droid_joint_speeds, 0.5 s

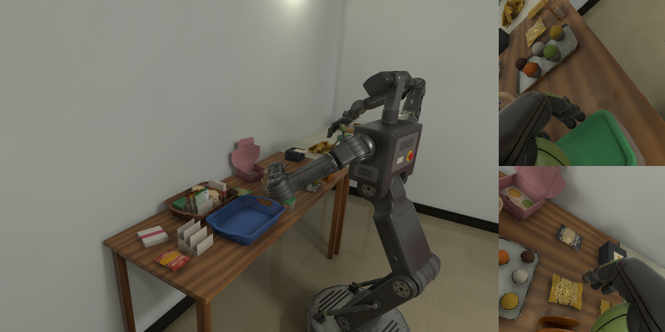R joints -21 127 21 128 78 -46 68, 433 -269 315, 0 0 -100, 100 0 0, 96, tips 15 -12 123, 21 106 124, 4 106 125, -13 107 122, -28 104 102. L joints 43 51 -62 103 78 -54 -34, 427 155 62, 2 3 -100, -28 96 2, 84, tips 15 3 124, 23 -97 125, 7 -96 126, -10 -41 64, -22 -40 58. Torso joints 465. Base. Camera -585 1319 830, 70 -62 -36, -66 -75 2

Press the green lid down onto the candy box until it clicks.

[0.00, 0.00, 0.00, 0.00, 0.00, 0.00, 0.00, 0.00, 0.000, 0.000, 0.000, 0.000, 0.000, 0.000, 0.000, 0.000, 0.000, 0.000, 0.000, 0.000, 0.000, 0.000, 0.000, 0.00, 0.01, 0.02, -0.02, 0.07, 0.00, -0.03, 0.14, 0.000, -0.007, 0.000, 0.000, 0.006, 0.000, 0.000, 0.004, -0.001, 0.000, 0.002, 0.001, 0.001, 0.001, 0.002, 0.000, 0.000, 0.000, 0.000]
